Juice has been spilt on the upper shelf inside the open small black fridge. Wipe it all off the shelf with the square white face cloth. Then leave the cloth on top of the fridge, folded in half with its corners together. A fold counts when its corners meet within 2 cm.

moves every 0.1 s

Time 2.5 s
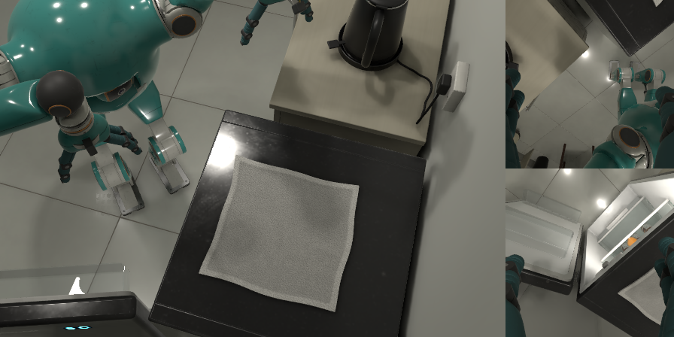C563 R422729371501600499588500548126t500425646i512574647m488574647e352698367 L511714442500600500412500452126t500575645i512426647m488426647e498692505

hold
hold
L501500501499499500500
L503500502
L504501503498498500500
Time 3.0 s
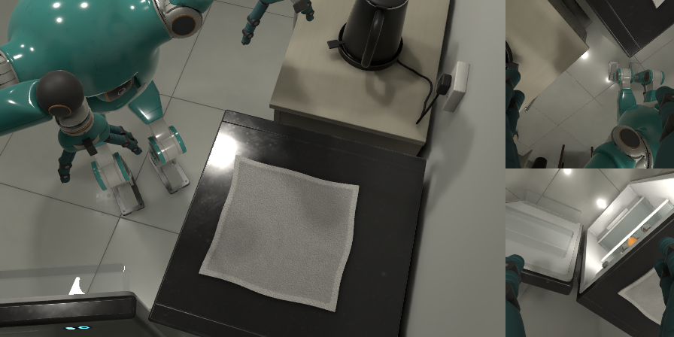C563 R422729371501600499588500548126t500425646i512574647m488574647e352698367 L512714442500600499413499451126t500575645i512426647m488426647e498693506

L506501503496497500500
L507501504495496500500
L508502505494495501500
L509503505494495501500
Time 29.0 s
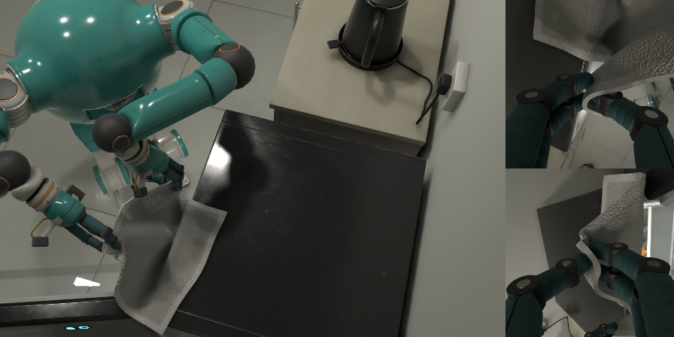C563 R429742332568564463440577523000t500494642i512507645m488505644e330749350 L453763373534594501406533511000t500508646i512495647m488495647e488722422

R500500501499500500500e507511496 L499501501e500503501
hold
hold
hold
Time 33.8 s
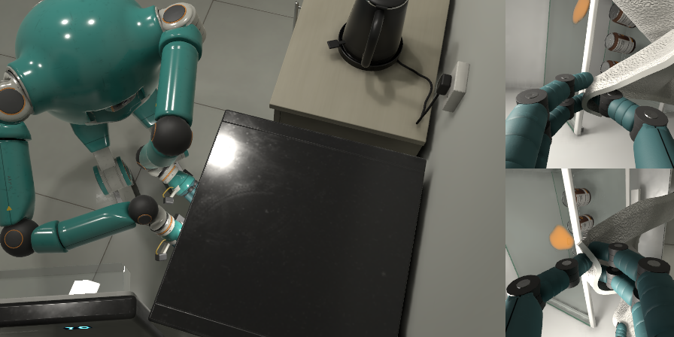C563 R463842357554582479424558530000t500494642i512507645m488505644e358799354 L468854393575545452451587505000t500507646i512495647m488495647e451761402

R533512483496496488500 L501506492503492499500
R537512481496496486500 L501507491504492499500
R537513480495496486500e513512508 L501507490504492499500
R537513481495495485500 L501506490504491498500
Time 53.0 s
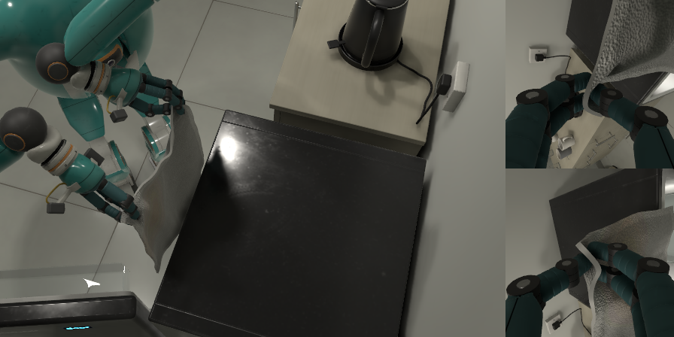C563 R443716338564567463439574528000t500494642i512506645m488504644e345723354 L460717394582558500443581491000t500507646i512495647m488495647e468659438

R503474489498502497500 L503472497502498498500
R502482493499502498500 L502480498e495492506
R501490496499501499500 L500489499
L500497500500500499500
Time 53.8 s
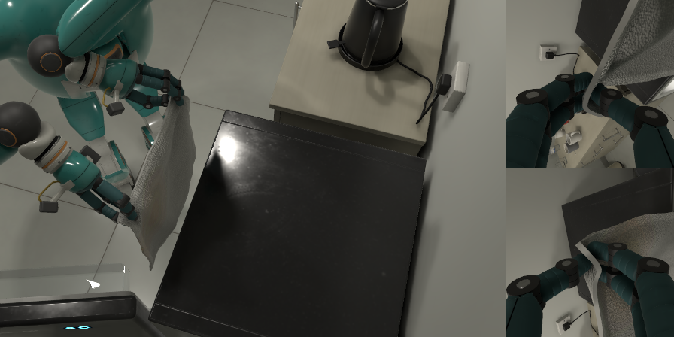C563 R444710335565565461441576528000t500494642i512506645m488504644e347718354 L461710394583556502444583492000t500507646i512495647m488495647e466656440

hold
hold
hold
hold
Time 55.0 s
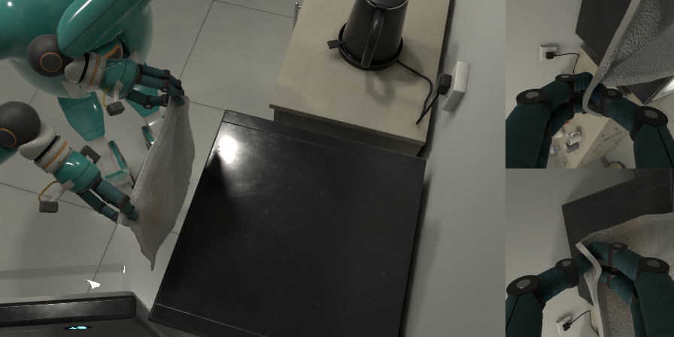C563 R444710335565565461441576528000t500494642i512506645m488504644e347718354 L461710394583556502444583492000t500507646i512495647m488495647e466656440

hold
hold
hold
hold
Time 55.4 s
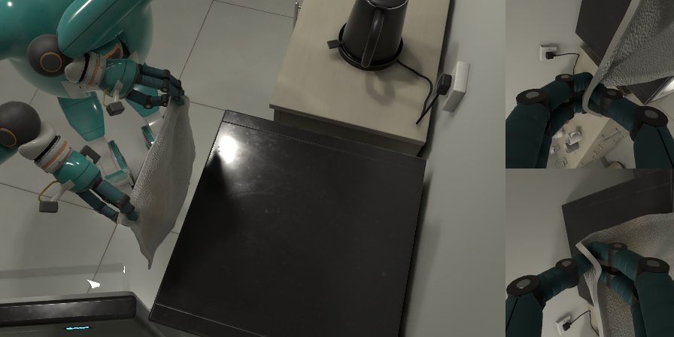C563 R444710335565565461441576528000t500494642i512506645m488504644e347718354 L461710394583556502444583492000t500507646i512495647m488495647e466656440

hold
hold
hold
hold
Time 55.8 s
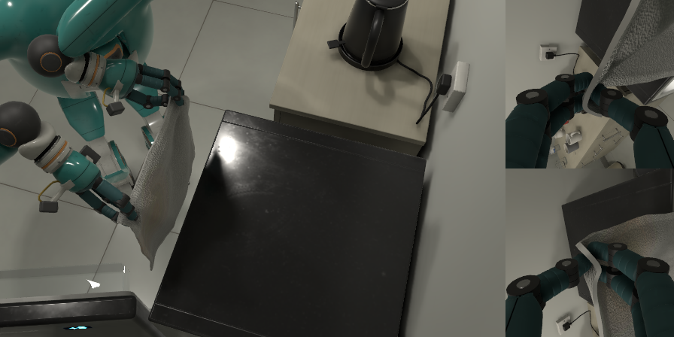C563 R444710335565565461441576528000t500494642i512506645m488504644e347718354 L461710394583556502444583492000t500507646i512495647m488495647e466656440

hold
R508502498 L508501498
R517503495 L518503495
R529505492 L529505492
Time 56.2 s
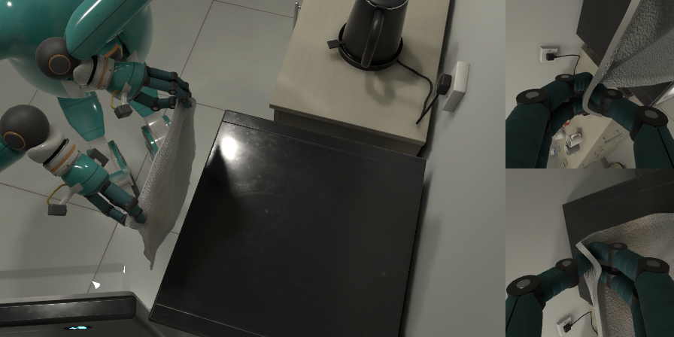C563 R449710333565565461441576528000t500494642i512506645m488504644e350718354 L466711392583556502444583492000t500507646i512495647m488495647e469656441

R536506490 L535507490
R538507489 L538507489
R537508489 L538508489
R536513490 L537512489e518508503
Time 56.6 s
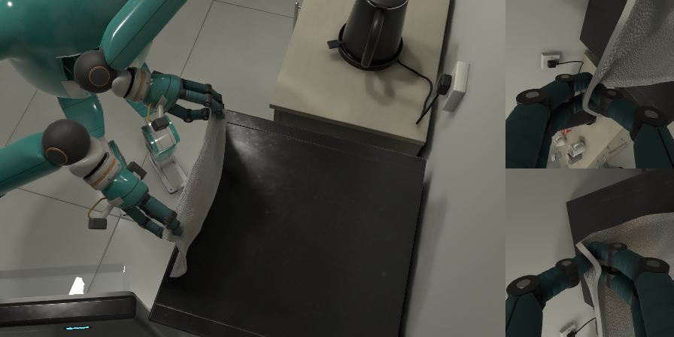C563 R465714329565565462441576528000t500494642i512506645m488504644e363717356 L482714388583556502444582492000t500507646i512495647m488495647e478660442

R534518491 L535518490
R531524491 L531524491500500500500
R527526492499500498500 L527528492
R525531493 L525530492
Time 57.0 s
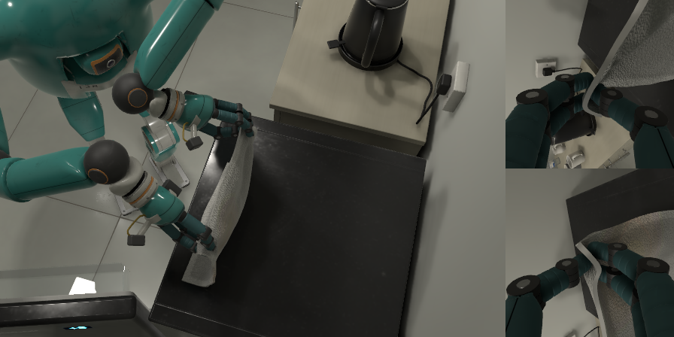C563 R478725325566564461442576528000t500494642i512506645m488504644e374721359 L496725384583556503444583492000t500507646i512495647m488495647e485665441

R523531493 L523530493500500501500
R520528494500500499500 L521528494
R517523495 L518523495
R513518496 L513517496501500500500
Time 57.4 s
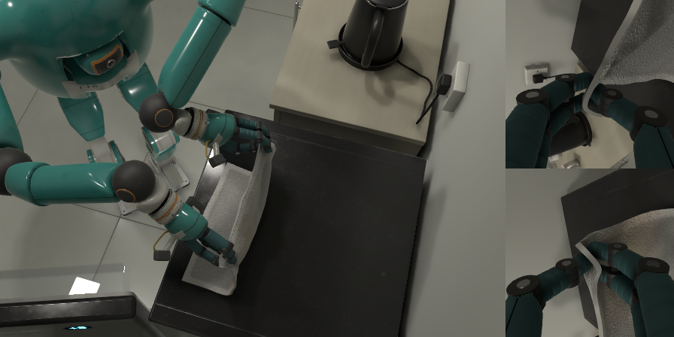C563 R487736322567564462442577528000t500494642i512506645m488504644e380725362 L504736381582557503443582492000t500507646i512495647m488495647e490672439

R508512498 L509512497
R504506499 L504506499500500500500
L501502500
R500500500
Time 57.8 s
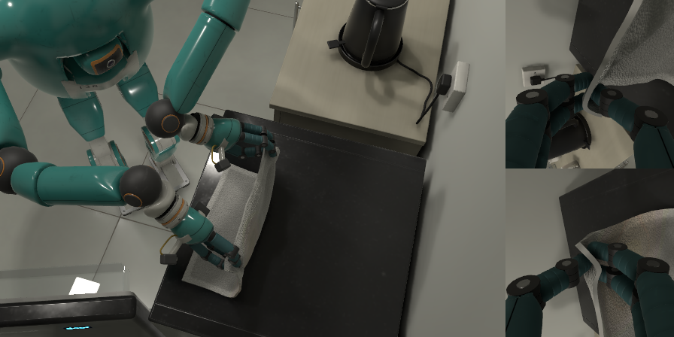C563 R489738322567564461442577528000t500494642i512506645m488504644e382726363 L506739381582557503443582493000t500507646i512495647m488495647e491674438

hold
hold
hold
hold
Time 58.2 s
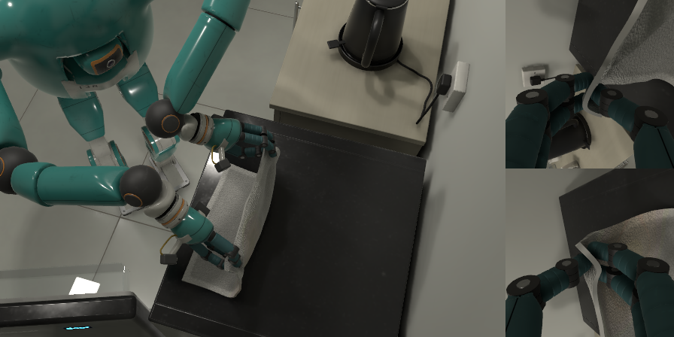C563 R489739322567564461442577528000t500494642i512506645m488504644e382727363 L506739381582557503443582493000t500507646i512495647m488495647e491674438

hold
hold
hold
hold
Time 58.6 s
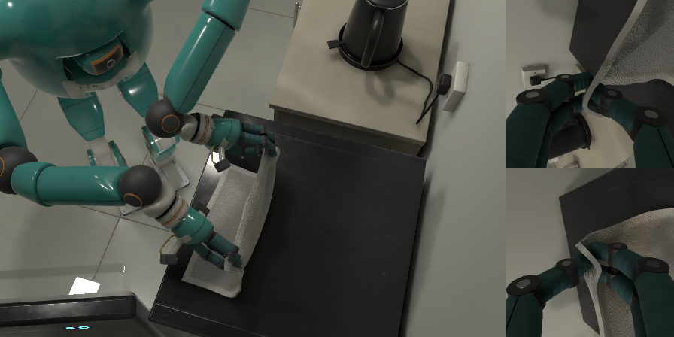C563 R489739322567564461442577528000t500494642i512506645m488504644e382727363 L506739381582557503443582493000t500507646i512495647m488495647e491674438

hold
R500506500 L500506499
R499514500 L501514499
R498522499 L502522498
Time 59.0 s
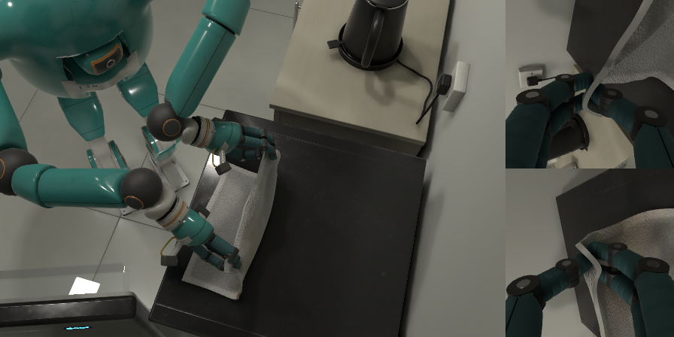C563 R488743322567564461442577528000t500494642i512506645m488504644e381728363 L506743381582557503443582493000t500507646i512495647m488495647e491676437

R496526499 L500526498e498510491
R490526502500499499500 L493526501
R484523505500499498500 L486523504500499501500
R483520506 L483519506501499501500
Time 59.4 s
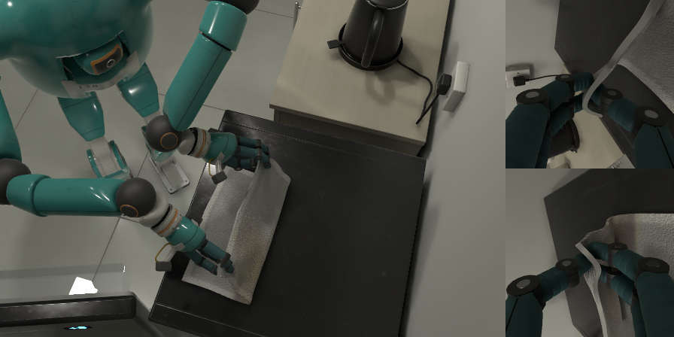C563 R483753323568563462443578527000t500494642i512506645m488504644e375736362 L502753381582558504443582492000t500507646i512495647m488495647e490680433

R485515505500500499500 L485514505501499501500
R489511504 L489511504
R492508503 L493508502
R496504502 L496505501
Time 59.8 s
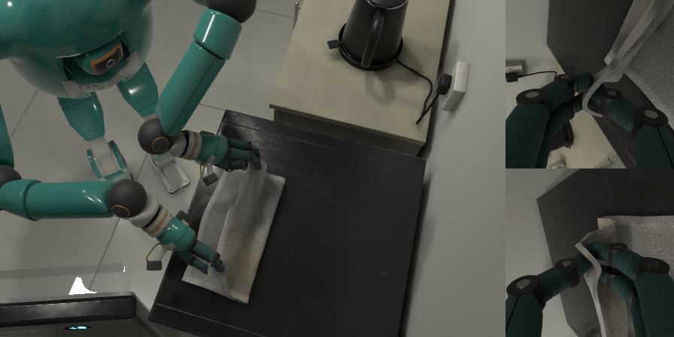C563 R479758324568562462444578527000t500494642i512506645m488504644e368741361 L498758383581558505442581493000t500507646i512495647m488495647e488683430

hold
R500500500
hold
hold
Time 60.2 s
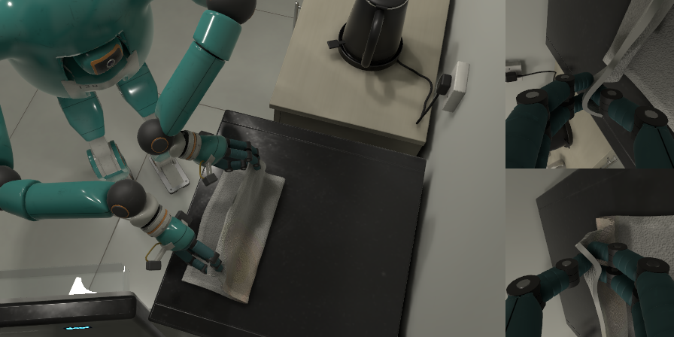C563 R479758325568562462444578527000t500494642i512506645m488504644e368741361 L498758383581558505442581493000t500507646i512495647m488495647e488683430

hold
R500500500
hold
hold
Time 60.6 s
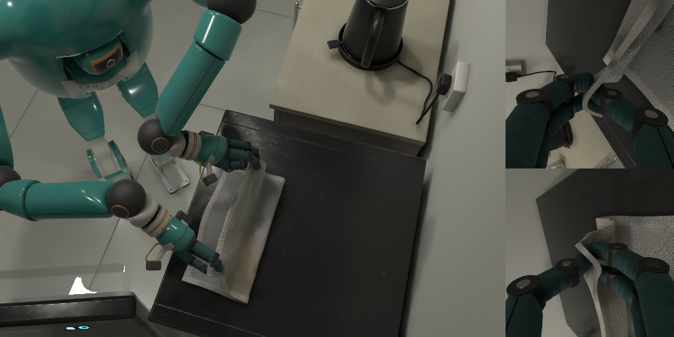C563 R479758325568562462444578527000t500494642i512506645m488504644e368741361 L498758383581558505442581493000t500507646i512495647m488495647e488683430

R495502501500500499500 L497502501
R490505503 L494504502
R484509504 L490507502
R481511506 L487510503501500501500
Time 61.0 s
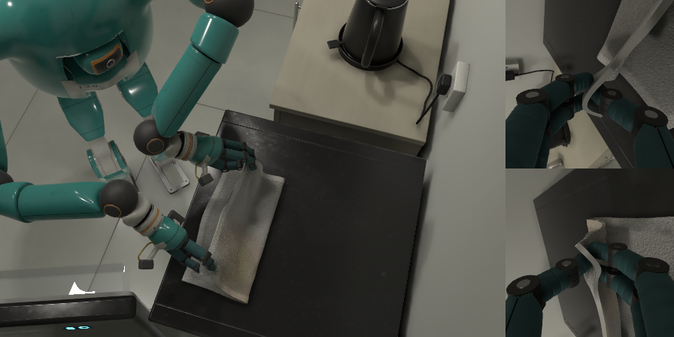C563 R475760326569562462445579527000t500494642i512506645m488504644e363744360 L496760384581558505442581493000t500507646i512495647m488495647e487684429

R481514506500499499500 L485514504501499501500
R483515505 L484516505
R485515504500500499500 L486515504
R487513504 L488514504
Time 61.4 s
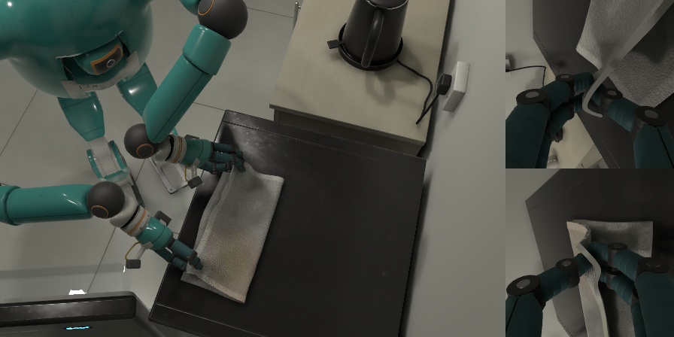C563 R467767328570561462446580527000t500494642i512506645m488504644e355749360 L489767386581559506442581493000t500507646i512495647m488495647e484687425

R491510504 L490511504501500501500
R494507502 L493507502
R497504501 L497503501
hold
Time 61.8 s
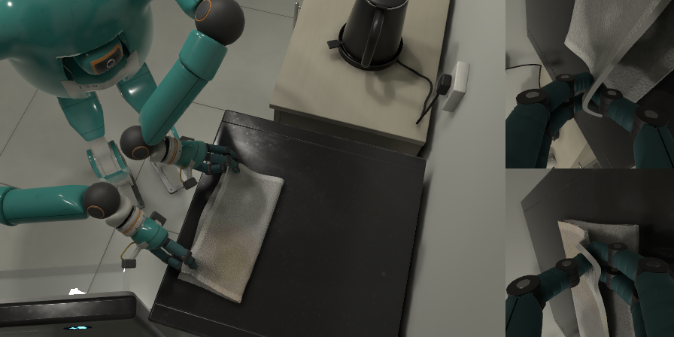C563 R464769329570560462446580527000t500494642i512506645m488504644e351751361 L486769386580559507441581494000t500507646i512495647m488495647e482690423

R500500500 L500500500
hold
Ri500481490
Rt500514492i500488494m500489494 Lt500478486i500516490m500516490
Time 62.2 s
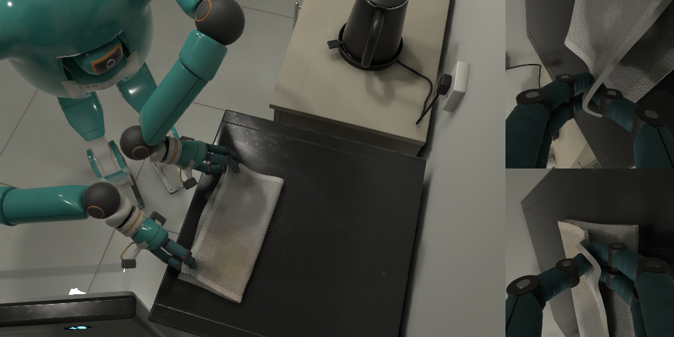C563 R464769329570561462446580527000t500494642i512506645m488504644e351751361 L486769386580559507441581494000t500507646i512495647m488495647e482690423

Rt500498500i500503500m500504500 Lt500498496i500498497m500499497
Rt500486503i500513502m500515502 Lt500513499i500486499m500486499
Rt500483503i500515501m500517502 Lt500516500i500484500m500484500
Ri500513501m500514502 Lt500515501i500485501m500485501
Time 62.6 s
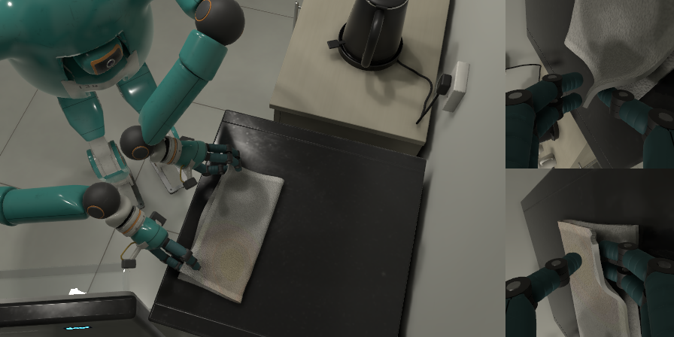C563 R464769329570561462446580527020t500481645i512518646m488518646e351751361 L486769386580559507441581494019t500519645i512483646m488482646e482690423

Rt500494501i500506501m500506501 Lt500506501i500493501m500494501
Rt500499500i500501500m500501500 Lt500501501i500498501
Li500501500
Rt500501500i500499500 Lt500499500i500501500m500501500
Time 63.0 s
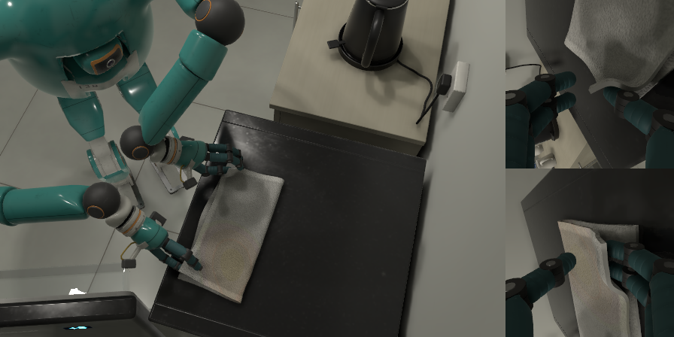C563 R464769329570561462446580527026t500478645i512521646m488521646e351751361 L486769386580559507441581494026t500522646i512479647m488479647e482690423

hold
hold
R494499503 L493499500
R487497507 L486497499
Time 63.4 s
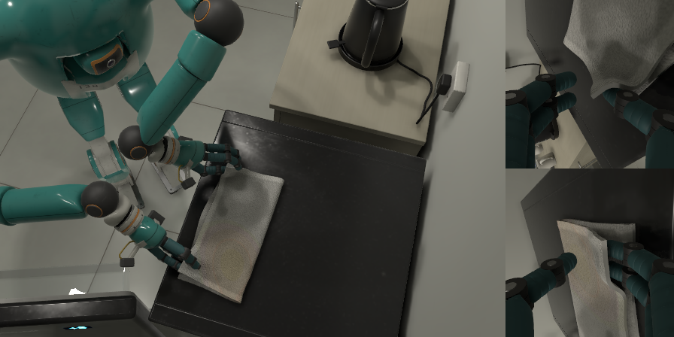C563 R463769330570561462446580527025t500479645i512520647m488521646e350751361 L484769386580559507441581494026t500522645i512479647m488479647e482690423

R480494510 L477494498
R476492513 L472492498e479494493
R475487513 L472487498e472485495
R477482512 L474482498e473482498
